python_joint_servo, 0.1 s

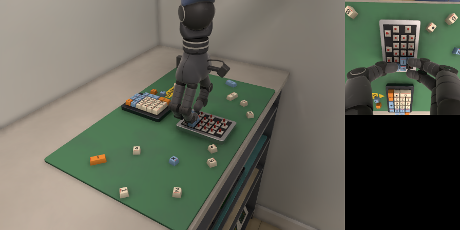R joints 110 26 -124 109 -61 10 54, 720 -102 42, -1 0 -100, -44 90 0, 19, tips 0 -21 159, 15 20 160, -15 20 160. Torso joints 694. Base. Camera 194 257 458, 73 -41 -55, -49 -87 -1
arm.servo_j([1.928, 0.445, -2.168, 1.897, -1.062, 0.171, 0.941])
arm.gripper.move(0.019)
arm.move_thumb(0.000, -0.021, 0.159)
arm.move_index(0.015, 0.020, 0.160)
arm.move_middle(-0.015, 0.020, 0.160)
torso.move(0.694)
base.move(0.000, 0.000, 0.000)

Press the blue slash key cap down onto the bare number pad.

arm.servo_j([1.931, 0.445, -2.166, 1.897, -1.065, 0.176, 0.941])
arm.move_thumb(0.000, -0.022, 0.159)
